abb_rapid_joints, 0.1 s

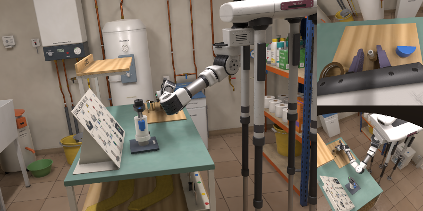R joints -33 67 102 124 145 45 -37, 621 -380 52, 32 -76 -56, -92 -38 -1, 32. Torso joints 677. Base. Camera 483 1548 572, 8 -96 -28, -99 -5 -10
MoveAbsJ [-33.2,66.9,101.7,124.2,145.4,44.9,-36.6], vmax, fine, tool0;
g_MoveTo 32.4;
Set_torso [677.4];
Set_base [0.0,0.0,0.0];

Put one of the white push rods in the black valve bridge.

g_MoveTo 8.4;
Set_base [0.0,-0.2,0.0];
